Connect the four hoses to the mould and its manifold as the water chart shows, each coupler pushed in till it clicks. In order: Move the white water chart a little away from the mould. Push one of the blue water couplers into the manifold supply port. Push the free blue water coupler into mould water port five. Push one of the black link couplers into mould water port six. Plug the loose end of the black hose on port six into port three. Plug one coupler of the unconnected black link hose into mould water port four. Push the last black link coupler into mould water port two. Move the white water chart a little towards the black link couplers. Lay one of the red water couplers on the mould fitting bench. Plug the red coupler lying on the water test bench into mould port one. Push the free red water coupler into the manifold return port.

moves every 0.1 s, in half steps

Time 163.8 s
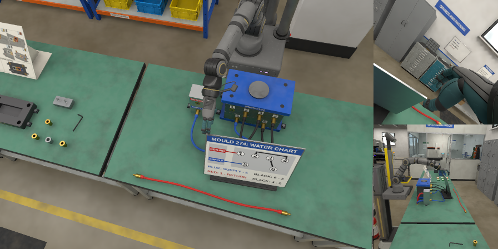C565 R504736354501594465468467411040t512513604i518566605m504565605e548700463

R384564503493496497500
R396582492492496500500
R415596478490498500500e437554467
R433608466490500502500e443562463
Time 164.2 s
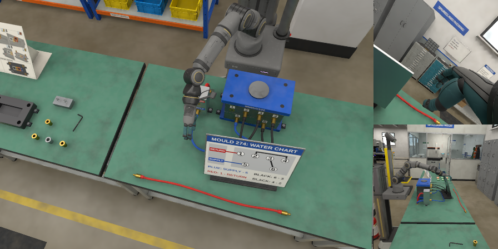C565 R487749352502592461469463412040t512513604i518566605m504565605e537707459

R451614453490502502500
R464618448492504502500
R477618442492506502500
R486612444492508502500
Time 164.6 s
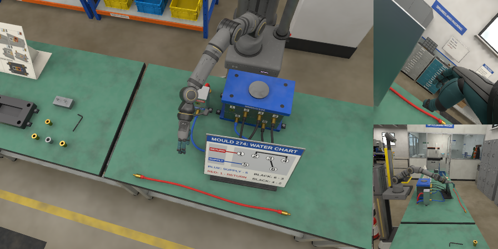C565 R481768343500590457468459415040t512513604i518566605m504565605e529719452

R493582457
hold
R500514492498502500500
hold
